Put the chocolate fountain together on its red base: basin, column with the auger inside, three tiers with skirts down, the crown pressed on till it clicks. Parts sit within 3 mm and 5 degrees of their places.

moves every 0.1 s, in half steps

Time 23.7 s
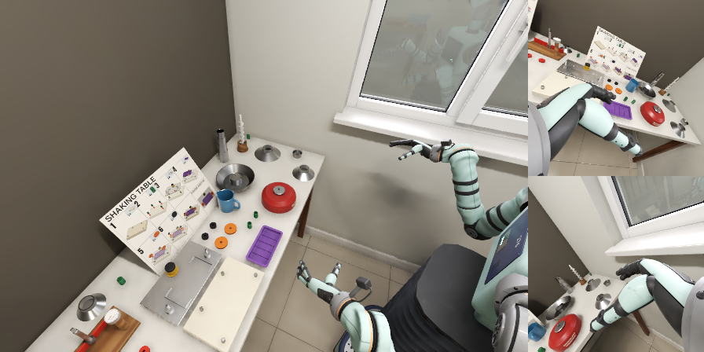C543 R633646440407535506508506600081t513490603i518589604m503590605e702688380 L540660330522537590596478485081t513510603i518411604m503411605e586673230

R502498500 L502496500
R502502500 L502502500e496498496
R502514500e508514504 L500514500e492500488
R500528500e512528508 L500528500e488510484
R500540500e512538508 L502540500e488520484
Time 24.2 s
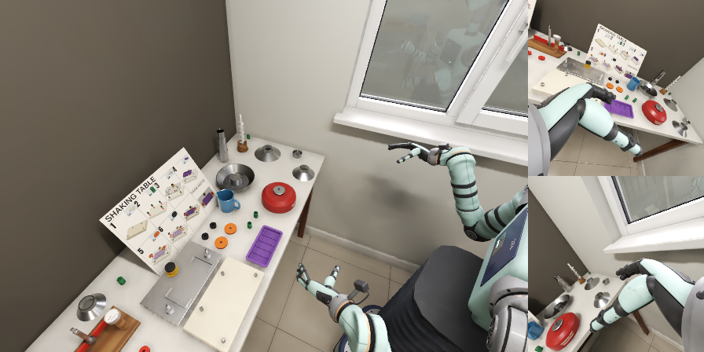C543 R632651440407535506508506599081t513490603i518589604m503590605e703692380 L540665330522537590596478485081t513510603i518411604m503411605e585674227

R500550500e514544504 L500550500e494526486
R500552502498500500500e512544502 L500550500500500500500e496530490
R500550502498500498500e504542504 L502540500e494528492
R498550502498500496500e500542504 L502534500e494528494
R498552504e500542502 L502534498500500500500e492524492
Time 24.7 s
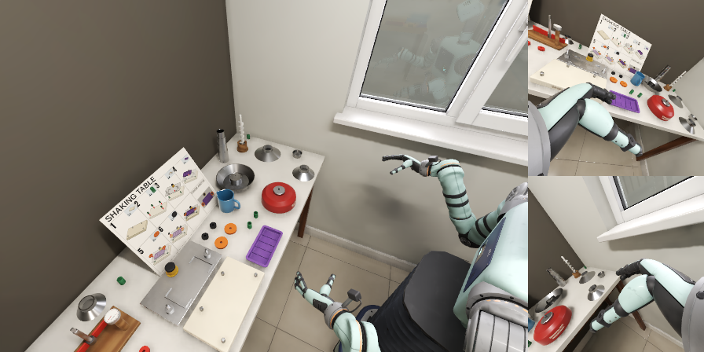C543 R632667441407537505508507599081t513490603i518589604m503590605e705704381 L540678330522537590596478485081t513510603i518411604m503411605e583682225

R496558506496500498500e500544500 L500538498e476496474
R496562506494500496500e498544500 L500544500498500498500e468486473
R496560504496500496500e498544500 L500550502e478508488
R496560504496500496500e500546502 L500554504498500496500e490530500
R498558504496500496500e500546506 L500554504496500496500e492536504
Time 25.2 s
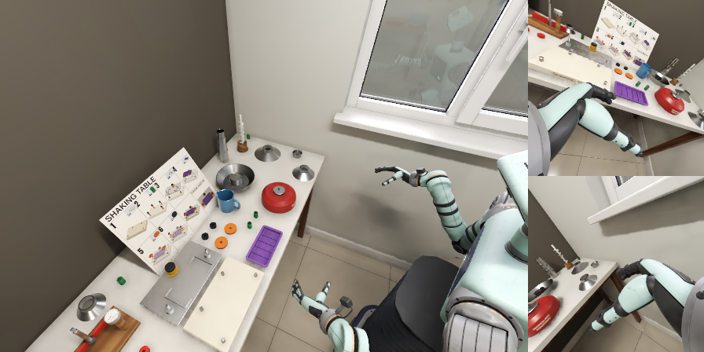C543 R630685443409541503509511599081t513490603i518589604m503590605e705716381 L539693331523538589596475486081t513510603i518411604m503411605e578685221

R498544504e498544514 L500540502496500498500e488534502
R500520502498500498500e496528514 L500520500498500498500e492520502
Re498508506
hold
hold
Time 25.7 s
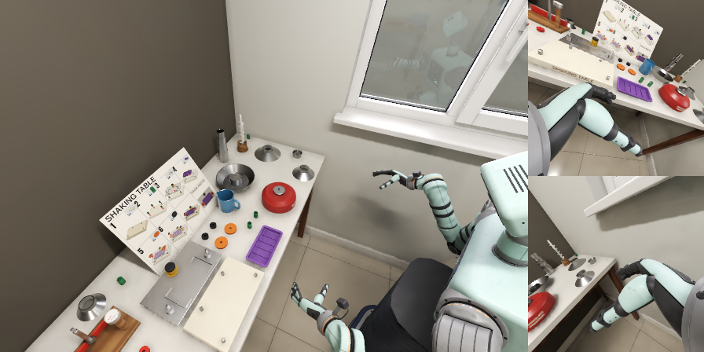C543 R630689443409542503509512599081t513490603i518589604m503590605e705722383 L539697331524539589595474486081t513510603i518411604m503411605e577689221

hold
hold
R496488508500500498500
R492474514502498496500
R486458524502498492500
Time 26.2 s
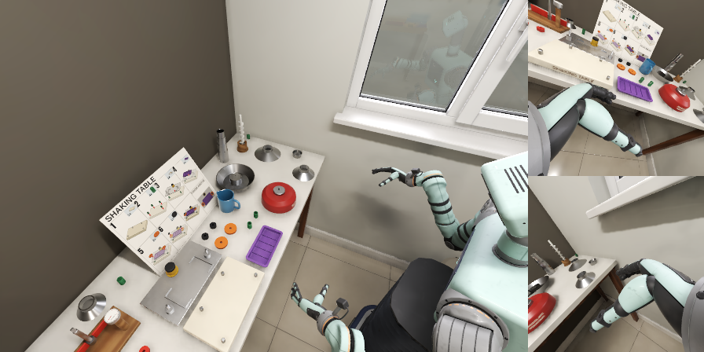C543 R628686445410544502508512599081t513490603i518589604m503590605e703721388 L539697331524539589595474486081t513510603i518411604m503411605e577689221

R477442534502498488500
R471428544504498484500 L502498500
R469418548504498482500
R469414550504500482500
R469412550504500482500
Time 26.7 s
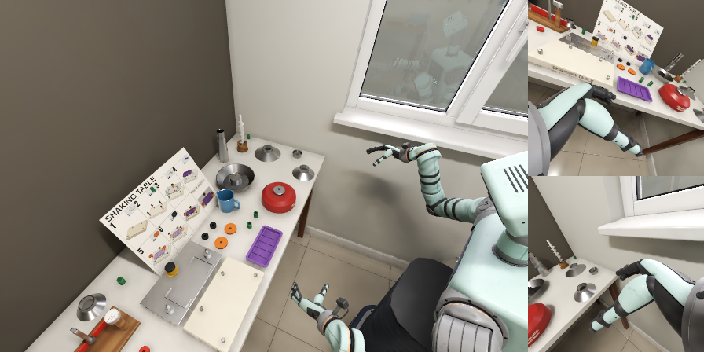C543 R620666458419558503508507599081t513490603i518589604m503590605e692705419 L539698332524539589595474486081t513510603i518411604m503411605e577689221

R469412548504498482500e451406583
R469412548504498482500e449404569
R467414547504498482500e451404555
R467414547504498482500e449404543
R467414547506498484500
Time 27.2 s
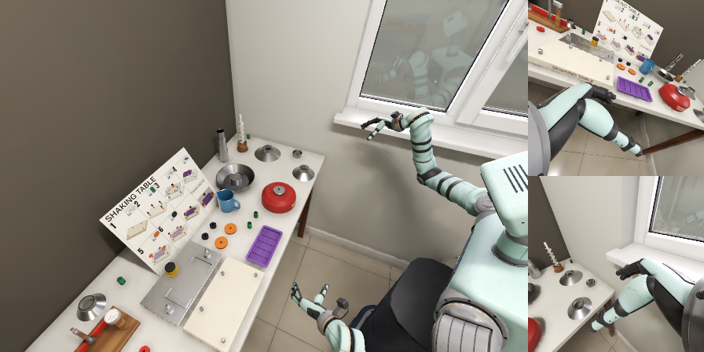C543 R611642473430572503507503600081t513490603i518589604m503590605e679677437 L539698331524539589595474486081t513510603i518411604m503411605e577689221

R467414547506498484500
R467416547504498482500
R467418545504498484500
R469428540506498486500
R473440534506498488500
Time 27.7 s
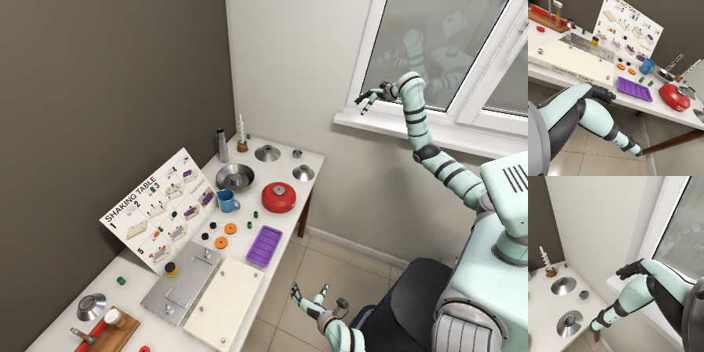C543 R603621486443582504505499600081t513490603i518589604m503590605e665649441 L539698331524539589595474486081t513510603i518411604m503411605e577689221

R482456524504500492500
R490470516504500496500
R494486508
R498496500502500500500
hold
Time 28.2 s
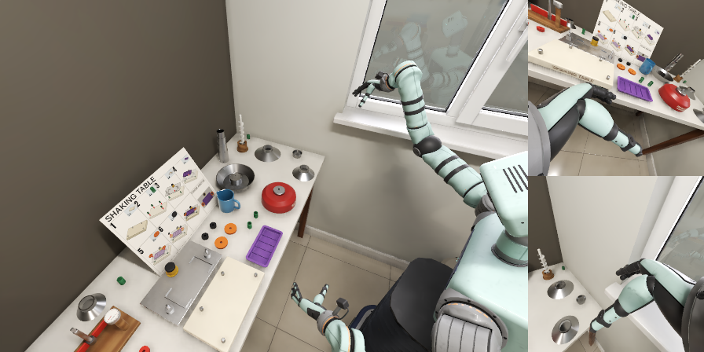C543 R601616489446584505505497600081t513490603i518589604m503590605e660640439 L539698331524539589595474486081t513510603i518411604m503411605e577689221

hold
hold
hold
R504496498
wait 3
B502499502
B508496508
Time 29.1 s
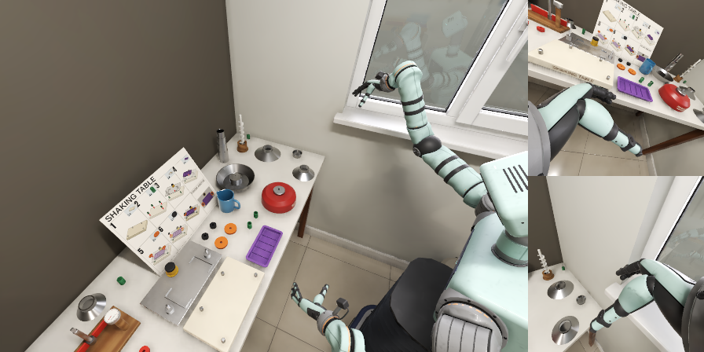C543 R600616489446584505505497600081t513490603i518589604m503590605e660640440 L539697331524539589595474486081t513510603i518411604m503411605e577689221

B517491515
B526486523
B534482531
B541479538
B548477544
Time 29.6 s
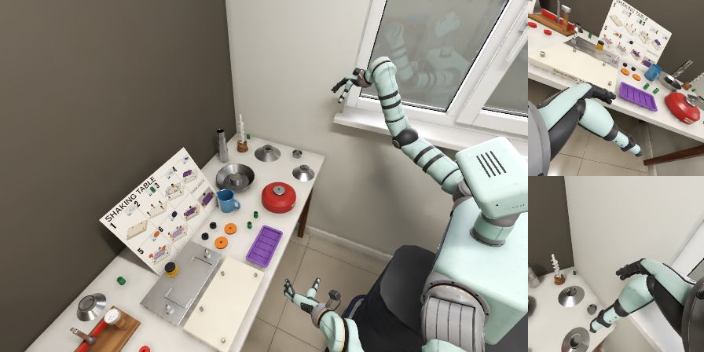C543 R577616499445584500495497600081t513490603i518589604m503590605e641640456 L532697336515539591596474496081t513510603i518411604m503411605e581689230

B553474548
B557472551
B559472554
B560471555
R502496496 B559471553
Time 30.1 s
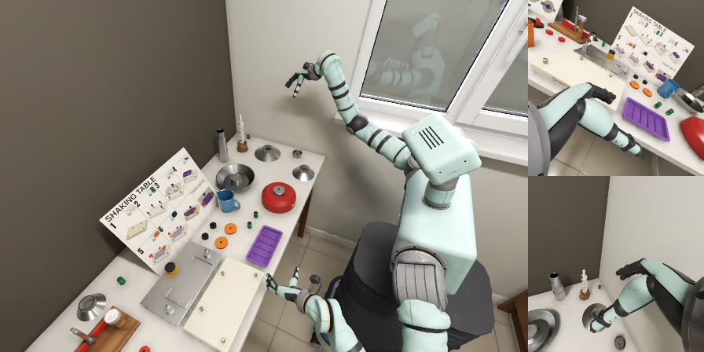C543 R528616512447584489475497597081t513490603i518589604m503590605e600640482 L516698343496539592595474515081t513510603i518411604m503411605e585689249

B557472551
B554474549
B549476545
B543479539
B535482532
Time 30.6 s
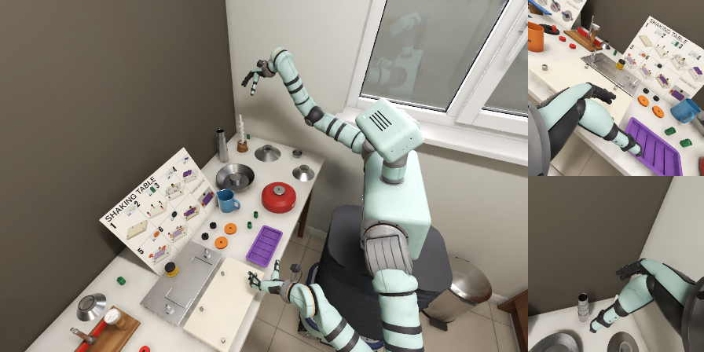C543 R482616515450584479458497591081t513490603i518589604m503590605e559640498 L501698347480540590591474532081t513510603i518411604m503411605e587689266

B527486525
B519490518
B510495510
hold
hold
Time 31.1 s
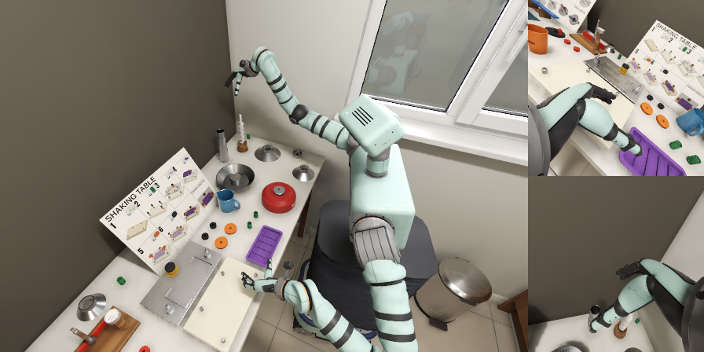C543 R468616514451584476453497588081t513490603i518589604m503590605e545640502 L496698347475539588589474537081t513510603i518411604m503411605e587689271

hold
hold
hold
hold
hold
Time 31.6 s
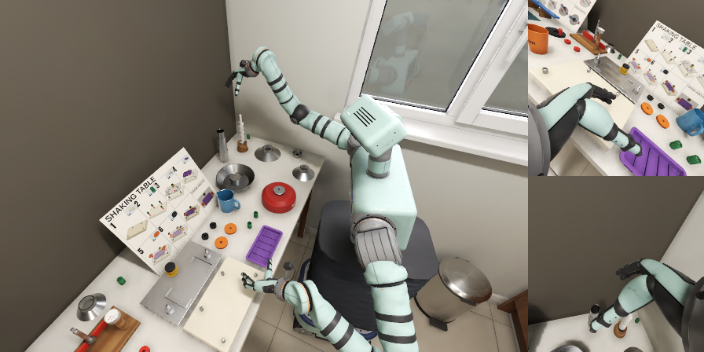C543 R468616513451584476453497588081t513490603i518589604m503590605e545640501 L496698347475539588589474537081t513510603i518411604m503411605e586689271

hold
hold
hold
L490496514498502500500t500498501i500502501m500501500
L478494530496504502500t500493502i500504501m500503500
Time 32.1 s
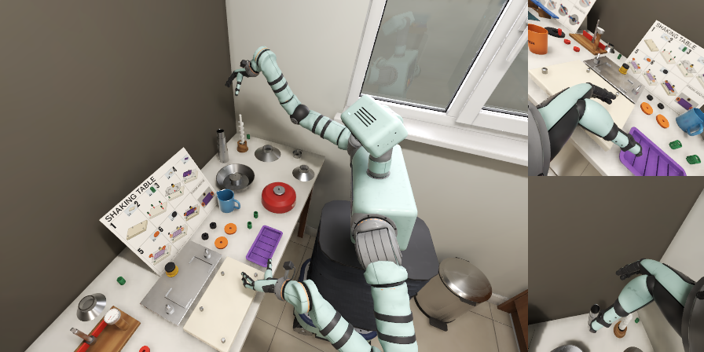C543 R469616513451584476453497588081t513490603i518589604m503590605e545640501 L496697348475540588589474537081t513510603i518411604m503411605e584690272

L465492547494506502500t500498500i500501500m500501500
L453488563492506502500t500501500
L445484575488508504500
L443482585488510504500i500499500
L447478591488510504500
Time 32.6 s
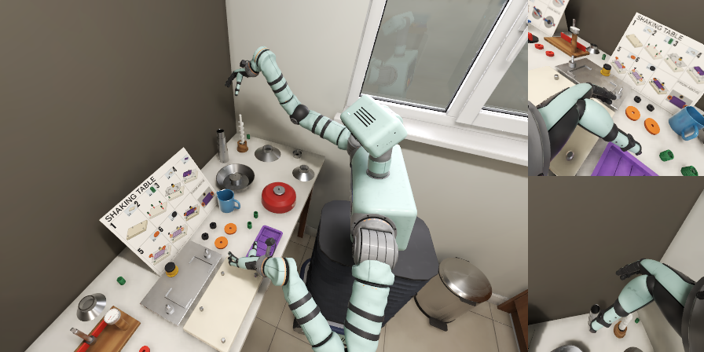C543 R468616513451584477453497588081t513490603i518589604m503590605e545640501 L482695366480547586592479532081t513509604i518412604m503412605e555696280

L450474595488510504500
L454472597488510504500
L460472597488510504500
L464472599488510504500
L466474601488510504500
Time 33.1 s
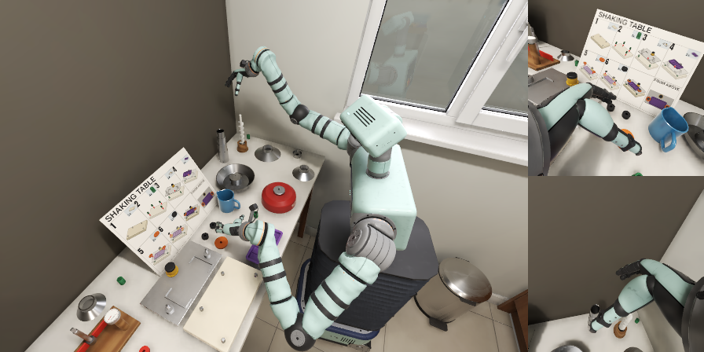C543 R468616513451584477453497588081t513490603i518589604m503590605e545640502 L470689393486556582596486526081t513509604i518412605m503412605e526696303

L472476604488510504500
L476480606488510504500
L480484608488510504500
L484488608488510504500
L490492608488510504500
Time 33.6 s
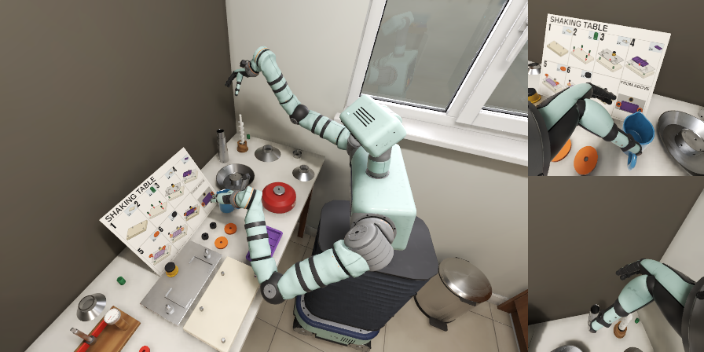C543 R468616513451584476453497588081t513490603i518589604m503590605e545640502 L463685423492565575598492517081t513509604i518412605m503412605e511690330

L496498608490510504500
L500508608490512504500e487468594
L504516606490510504500e493468592
L508524604490510504500e503472592
L512532602488510504500e511474592
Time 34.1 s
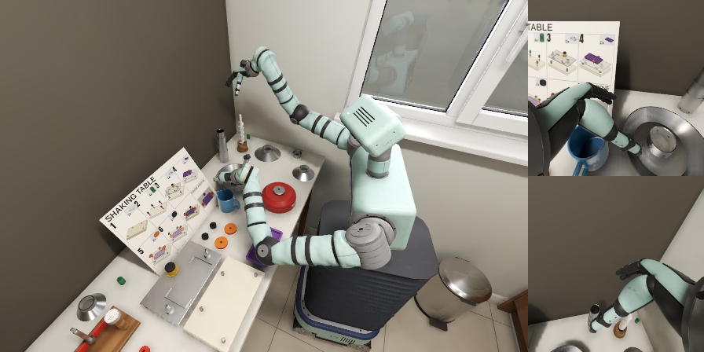C543 R468616514451584476453497588081t513490603i518589604m503590605e545641502 L463690453497573568600496508081t513509604i518412605m503412605e508681356

L516538596488510504500e519472590
L521544590490510504500e525476584
L519548572492508504500e529482572
L515550550494506502500e527490556
L510542526e521498534
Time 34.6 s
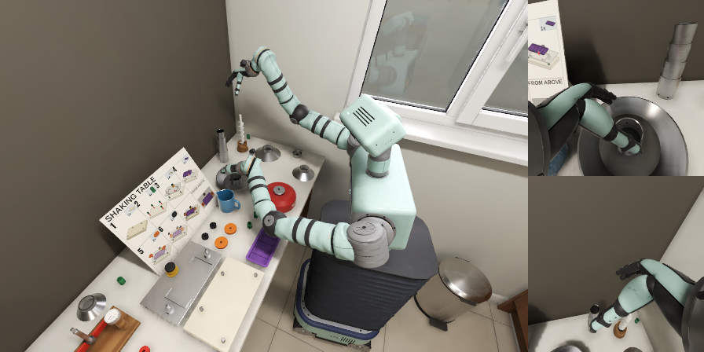C543 R469616514451584476453497588081t513490603i518589604m503590605e545640502 L467703475500580560600500500081t513509604i518412605m503412605e514675377

L506534510e514504516
L504518500
L504504498
hold
hold
hold
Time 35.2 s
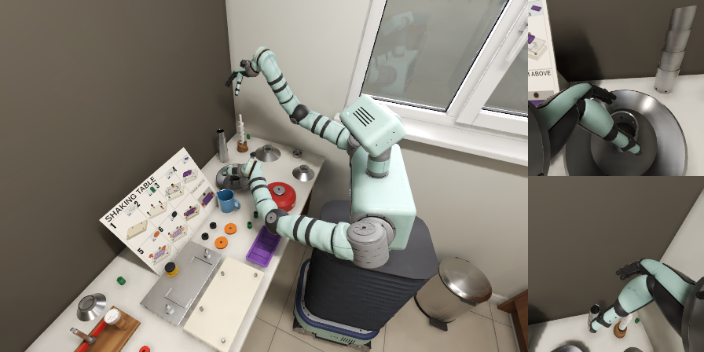C543 R468616514451584476453497588081t513490603i518589604m503590605e545640502 L468708477500580560600500500081t513509604i518412605m503412605e516676379

hold
L504494494
hold
L504494496
hold
hold
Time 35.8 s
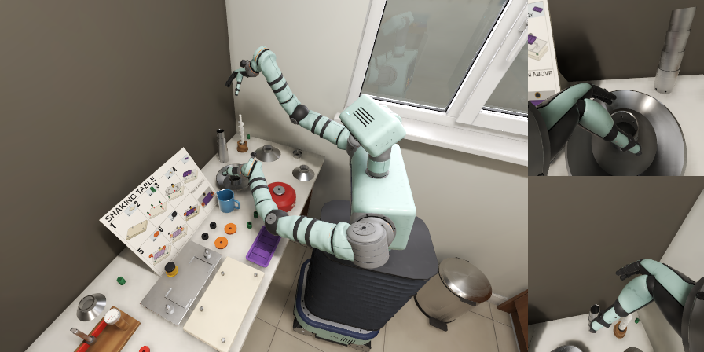C543 R468616514451584476453497588081t513490603i518589604m503590605e545640502 L468707476500580560600500500081t513509604i518412605m503412605e516677378

L502508496t500497501i500501500m500501500
L500518496t500492501i500505501m500505500
L500522498i500506501
L502524498i500506500m500505500
L502524496t500497500i500504500m500505500
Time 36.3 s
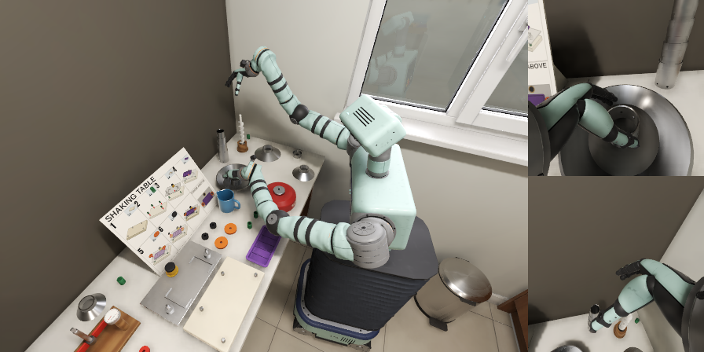C543 R468616514451584476453497588081t513490603i518589604m503590605e545640502 L468713476501580560600500500072t513502605i518418606m503417605e517678379

L500518496t500497500i500504500m500505500
L500508496t500496500i500504500m500505500
Li500504500m500505500
Lt500496500i500504500m500505500
Lt500501500i500504500m500505500
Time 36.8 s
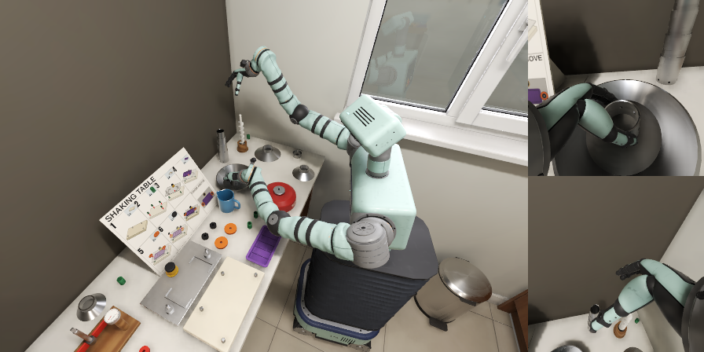C543 R468616514451584476453497588081t513490603i518589604m503590605e545640502 L467716476500580560600500500061t513498605i518424606m504424605e518679379

Li500504500m500505500
Li500504500m500502500
Lt500489500i500505500m500503500
L504496496t501476498i500512499m500506499
Lt501467495i499518498m500510498
Lt501470496i499519498
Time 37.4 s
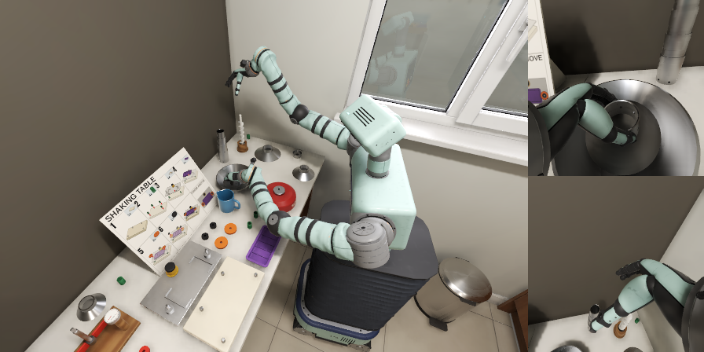C543 R469616514451584476453497588081t513490603i518589604m503590605e545640502 L467716476500580560600500500055t513495605i518428605m503427605e518679379

Lt502469495i499521497m500513498
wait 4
L502494496
L502484496
L502472498
L504462498
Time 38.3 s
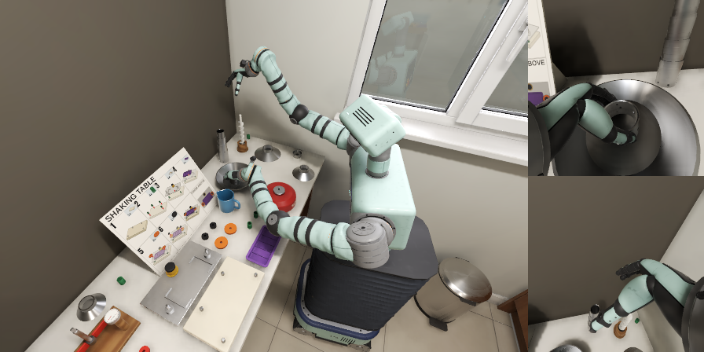C543 R468616514451584476453497588081t513490603i518589604m503590605e545640502 L467713476500580560600500500055t513495605i517428605m503427605e517679379

L504456496
L502460496
L502470496
L502482498
hold
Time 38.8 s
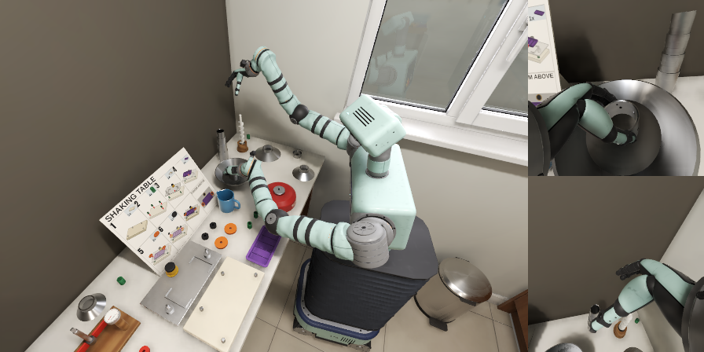C543 R468616514451584476453497588081t513490603i518589604m503590605e545640502 L467706476500580560600500500055t513495605i517428605m503427605e516677379

hold
L504494496
hold
L504494496
L512490498500506502500
L524482502500512502500
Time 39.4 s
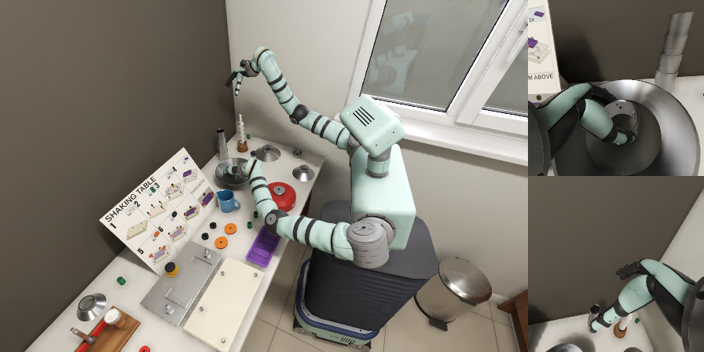C543 R468616514451584476453497588081t513490603i518589604m503590605e545640502 L468705476501580560600500498055t513495605i517428605m503427605e516677378

L538472505500518500500e492492492
L550464507500524500500e490492490
L562458507500530500500e490494488
L570454505500534500500e488494488
L570450499500536500500
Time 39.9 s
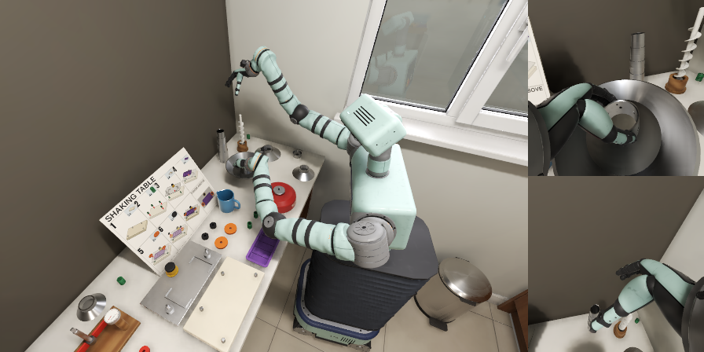C543 R468616514451584476453497588081t513490603i518589604m503590605e545640502 L483696479515580558597501474055t513495605i517428605m503427605e513676374

L570450493498536500500
L570450485498536500500
L570452477500536500500e482490476
L569456467500536500500t501469495m501513498e473474464
L567462457500536500500e473472458
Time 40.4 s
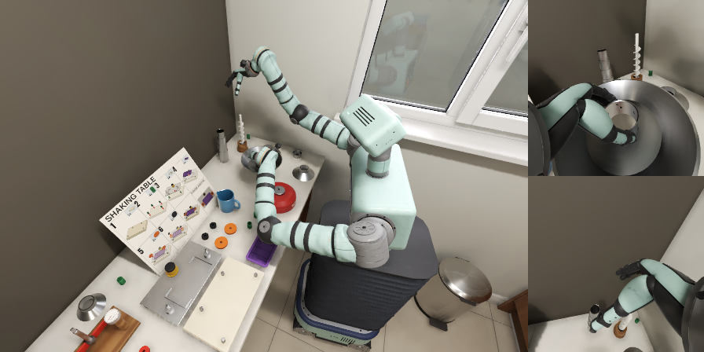C543 R468616514451584476453497588081t513490603i518589604m503590605e545640502 L502685474532581550583501444055t513495605i517428605m503427605e508673367

L561472447498536498500e479488454
L555482439498536498500e485502452
L547492433500536500500
L539502429500536500500
L529512430498532498500
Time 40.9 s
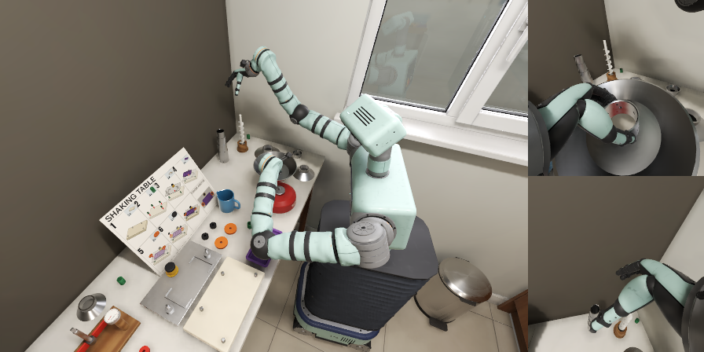C543 R468616514451584476453497588081t513490603i518589604m503590605e545640502 L517682457546581536560502420055t512495605i518428605m503427605e504674353

L521516438498530498500
L515518448498526500500
L511520460500520500500
L506520474500512500500
L504518484498506500500
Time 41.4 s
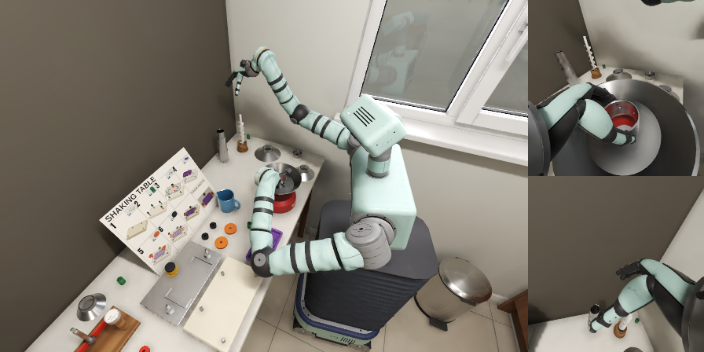C543 R468616514451584476453497588081t513490603i518589604m503590605e545640502 L520689445552581526543501410055t512495605i518428605m503427605e504679342

L502508492
hold
Lt504469495
L502496498
hold
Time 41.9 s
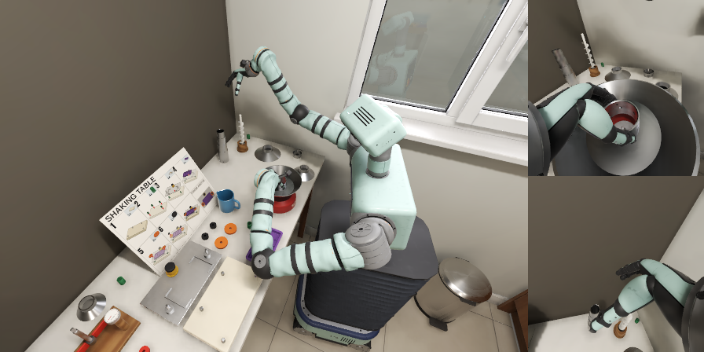C543 R468616514451584476453497588081t513490603i518589604m503590605e545640502 L520690444553581524542500409055t512495605i518428605m503427605e505679342

hold
L502502500
L502508502498500498500
L502512500
L502512498
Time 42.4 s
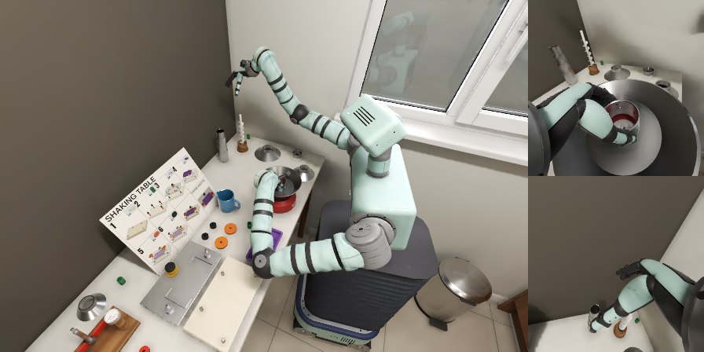C543 R468616514451584476453497588081t513490603i518589604m503590605e545640502 L520693444553581523542499409055t513495605i518428605m503427605e505680342

L502512498
L502512498
L502514498
L502514496
L500512496
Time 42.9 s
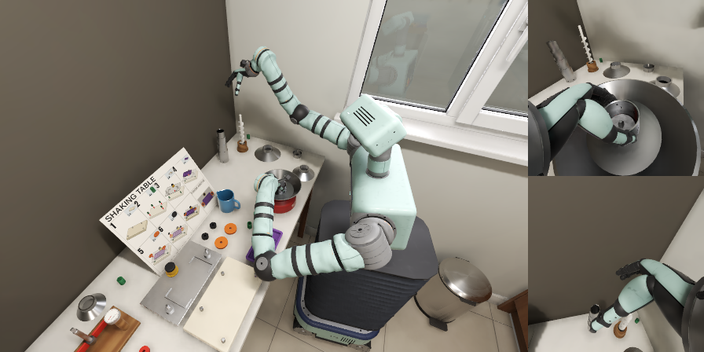C543 R468616514451584476453497588081t513490603i518589604m503590605e545640502 L521698444553581523542499409055t513495605i518428605m503427605e507683341

L500510498
L502506498
hold
hold
R496510500t500502501i500498501m500497500 Lt501476497i499516498m500510498
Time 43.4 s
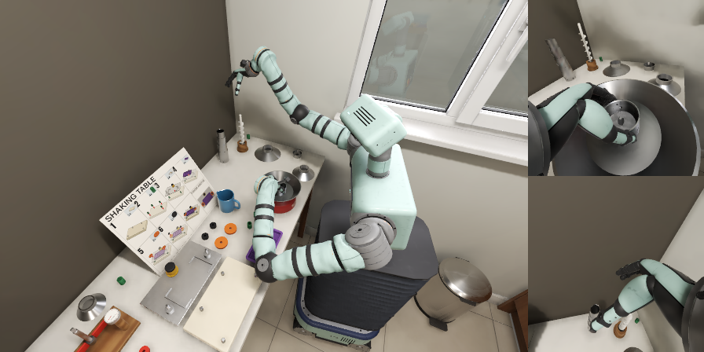C543 R468616514451584476453497588081t513490603i518589604m503590605e545640502 L520700444553581524542499409055t513495605i518428605m503427605e507685341

R488528502t500508501i500492501m500492500 L502496498t500492500i500505500m500503500
R480546506t500511501i500489501m500488500 Lt500501500i500499500m500499500
R472564510498498500500t500505501i500496501m500497500 Lt500501500
R466578511t500517501i500490501m500493500 Lt500501500i500498500m500498500
R462584511500498498500t500503500i500497500m500497500 L502494498t500501500i500498500m500498500
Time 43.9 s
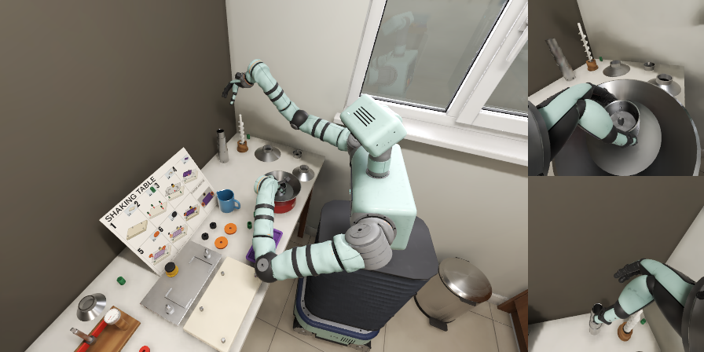C543 R461631516451584475452498588068t513500605i518580606m503581605e546649503 L520699444553581524542499409060t513498605i518426605m503426605e507684341

R462586513t500512500i500493500m500495500 L502480498t500505500i500493500m500494500
R462588513498500500500t500495499i500505499m500499500 L500464496t501508500i500491500m500492500
R462588513t500501500i500500499m500498500 L498450494500498500500t500506500i500493500
R466586511500498500500t500494499i500502499m500501500 L496438492502494500500t500502500e486470500
R476578508500498500500 L486430484502486500500e484464490
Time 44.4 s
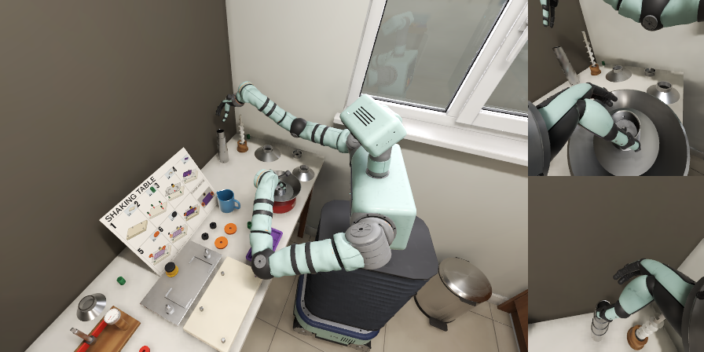C543 R450657521453584474451500587059t513505605i518576605m503576605e546659501 L520689444553581525544499410076t513505605i518417605m503417605e504678341

R486564504m500501500 L474426472500476500500e482456476
R494546500 L463426459500470500500
R500530498 L451430449500468500500
R502514496 L441444439500466500500
L433462433500466500500
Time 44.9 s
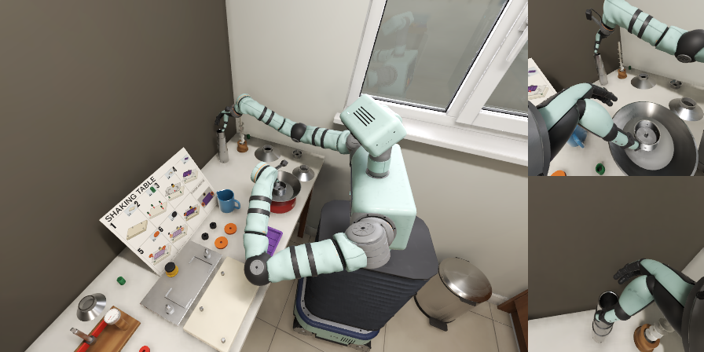C543 R448669522453584473450500587063t513502604i518577605m503577605e547665501 L507671433543581539568499426075t513504605i518417605m503417605e500665329

L427482431500466500500
L425498429500464500500
L425510429500464500500e521510440
L425518431500466502500e523518446
L429528433500466502500
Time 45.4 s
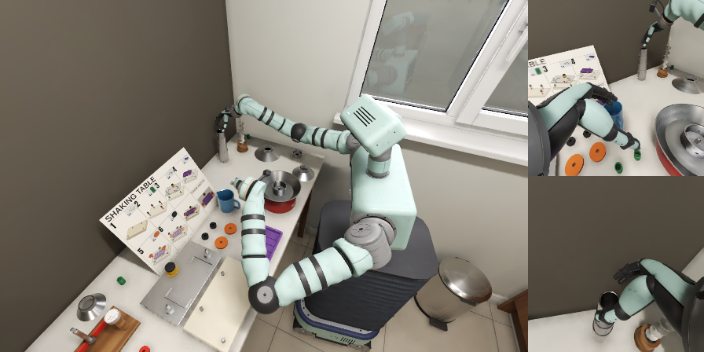C543 R448669522453584473450500587063t513502604i518577605m503577605e547665501 L485671414528581552588500453075t513504605i518417605m503417605e505664311

L433534437500466500500
L443534445500470500500
L455530455500476500500
R504496500 L470522470498482502500
L482514482498488502500
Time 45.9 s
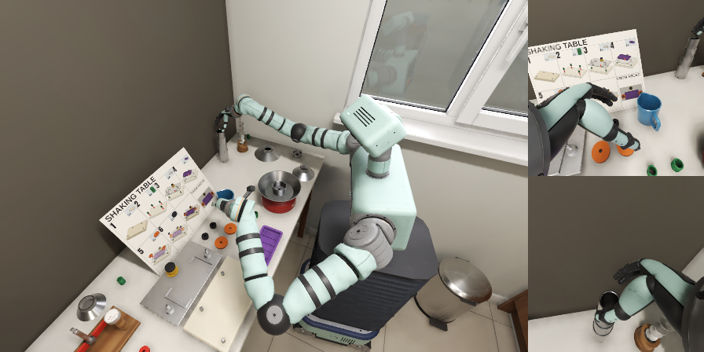C543 R448669521453584473450500587063t513502604i518577605m503577605e547665501 L470680401514581557597500476075t513504605i518417605m503417605e510668302

L492506492
hold
hold
hold
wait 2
L502496502
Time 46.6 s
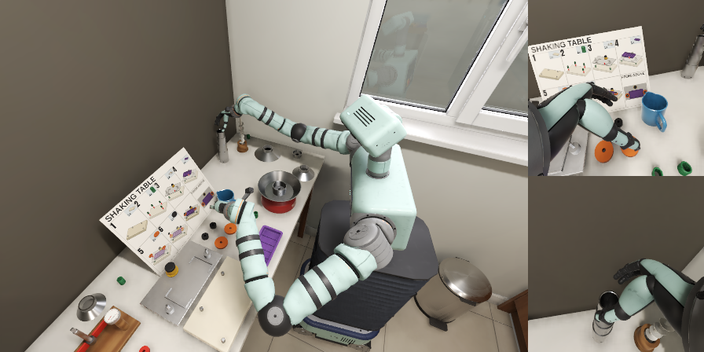C543 R448669522453584473450500587063t513502604i518577605m503577605e547665501 L468682400512581557598500479075t513504605i518417605m503417605e510668302

hold
R504496498
hold
hold
R502508500t500504500i500496500m500497500
R502522500t500506500i500494500m500495500
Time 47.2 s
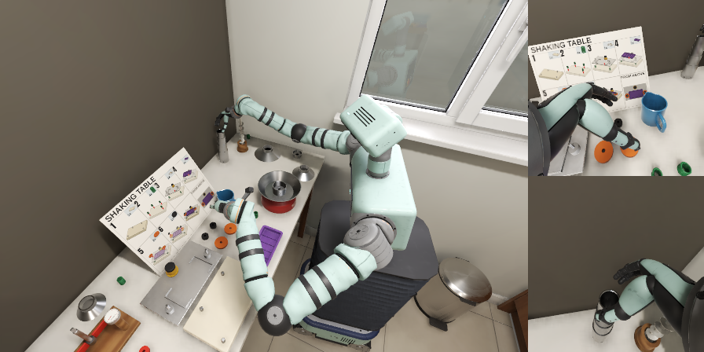C543 R448671522453584473450500587060t513503604i518575605m503576605e548665501 L468681400512581557598500479075t513504605i518417605m503417605e510668302

R502528500t500506500i500494500m500495500
R504530500t500506500i500494500m500495500
R504528498t500506500i500495500m500495500
R504524498i500495500m500495500
R502512498t500505500i500495500m500495500
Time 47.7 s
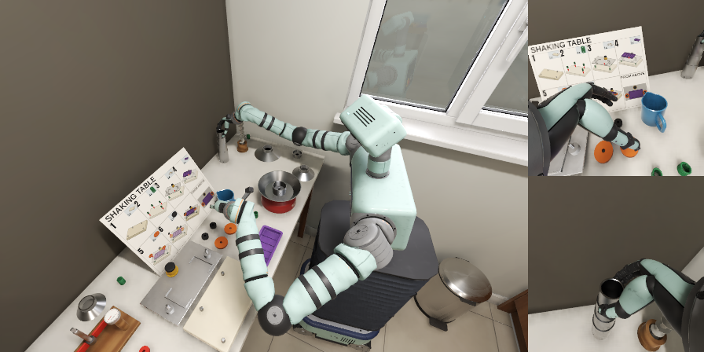C543 R448679522453584473450500587044t513511604i518567605m504568605e549670501 L468681400512581557598500479075t513504605i518417605m503417605e510668302

Rt500504500i500495500m500495500
Rt500504500i500495500m500495500
R504496500t500504500i500495500m500495500
Rt500499500i500498500m500495500
Ri500501500m500495500
Rt500505499i500497499m500499499
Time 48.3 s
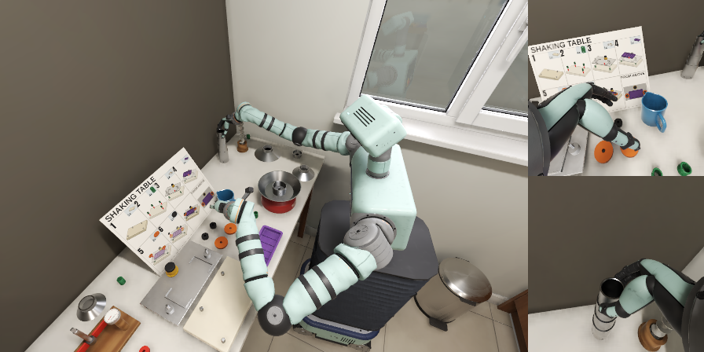C543 R448679522453584473450500587037t513512604i518562605m504561606e549670501 L468681400512581557598500479075t513504605i518417605m503417605e510668302

Rt501517497i500490498m500496498
Rt501522496i500487497m500495498
Rt501520496
Ri499487497m500493498
Rt501520495
hold
Rt501521495i499486497
Rt501522495m500492498
R504494498
R504484498t502523494i500485496
